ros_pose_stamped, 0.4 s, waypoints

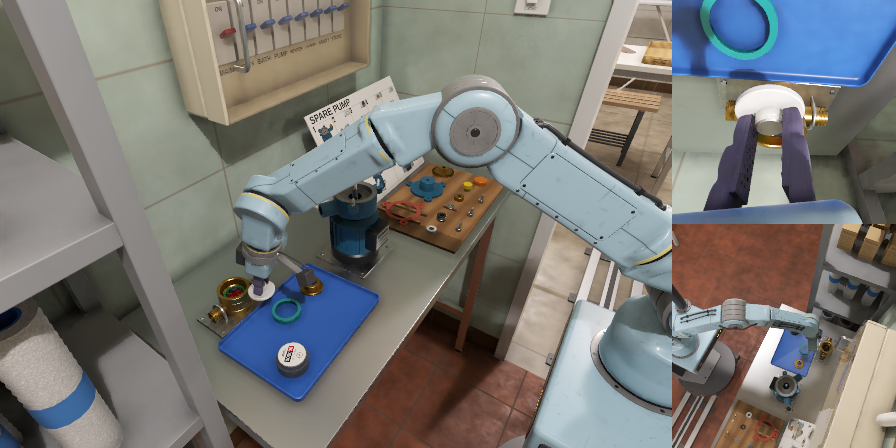R 673 276 94, 19 8 -98, -38 92 1, 20. Camera 225 606 625, 50 -64 -59, -80 -60 -3
pose: {position: {x: 0.6728, y: 0.2760, z: 0.0939}, orientation: {x: -0.195, y: 0.975, z: 0.023, w: 0.101}}
gripper: {position: 0.0200}

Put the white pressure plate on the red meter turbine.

pose: {position: {x: 0.7350, y: 0.2912, z: 0.0913}, orientation: {x: -0.194, y: 0.975, z: 0.023, w: 0.105}}
gripper: {position: 0.0000}
